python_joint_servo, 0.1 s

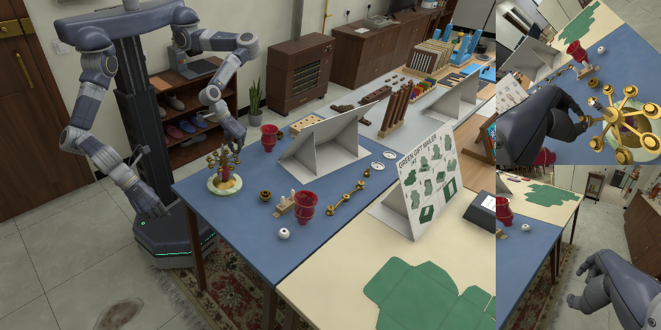R joints 65 47 -60 74 58 -63 10, 548 -361 152, 7 40 -91, 98 -20 -1, 24, tips 15 19 124, 15 74 125, 7 44 74, -10 40 66, -21 39 59. L joints 13 87 -111 88 49 -72 97, 501 28 158, 1 4 -100, -99 -14 -2, 2, tips 17 -35 124, 17 -57 125, 7 -45 63, -10 -43 56, -22 -41 51. Torso joints 645. Base. Camera 1230 -719 917, -52 58 -63, 75 66 0
right.servo_j([1.127, 0.828, -1.045, 1.296, 1.013, -1.093, 0.178])
right.gripper.move(0.024)
right.move_thumb(0.015, 0.019, 0.124)
right.move_index(0.015, 0.074, 0.125)
right.move_middle(0.007, 0.044, 0.074)
right.move_ring(-0.010, 0.040, 0.066)
right.move_little(-0.021, 0.039, 0.059)
left.servo_j([0.228, 1.515, -1.935, 1.541, 0.849, -1.261, 1.694])
left.gripper.move(0.002)
left.move_thumb(0.017, -0.035, 0.124)
left.move_index(0.017, -0.057, 0.125)
left.move_middle(0.007, -0.045, 0.063)
left.move_ring(-0.010, -0.043, 0.056)
left.move_little(-0.022, -0.041, 0.051)
torso.move(0.645)
base.move(0.000, 0.000, 0.000)

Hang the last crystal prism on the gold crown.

right.move_middle(0.007, 0.043, 0.074)
right.move_ring(-0.010, 0.040, 0.065)
right.move_little(-0.021, 0.040, 0.059)
left.servo_j([0.225, 1.491, -1.950, 1.533, 0.821, -1.250, 1.710])
left.gripper.move(0.000)
left.move_thumb(0.019, -0.051, 0.118)
left.move_index(0.019, -0.042, 0.119)
left.move_little(-0.021, -0.041, 0.050)
